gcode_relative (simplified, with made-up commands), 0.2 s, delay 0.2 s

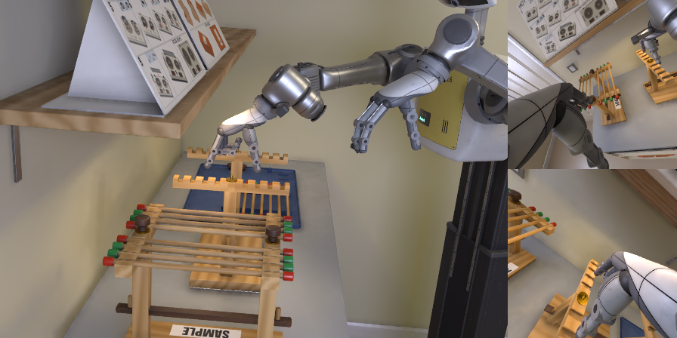R 738 116 317, 2 -1 -100, 94 -33 3, 70, tips 9 -8 134, 16 111 135, 6 47 80, -11 43 71. L 519 431 461, 0 0 -100, -100 0 0, 104, tips 9 10 133, 25 -112 135, 6 -113 135, -11 -113 131. Base. Camera 1093 1421 755, -28 -91 -31, -96 28 6

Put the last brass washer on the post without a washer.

T1 G91 G1 X-6.9 Y-19.5 Z-0.2 A0.1 B-2.0 C3.0 S60.4
T1 M100 (thumb) 1.3 8.5 1.1
T1 M100 (index) 0.0 -7.6 1.0
T2 G91 G1 X0.0 Y0.5 Z-0.2
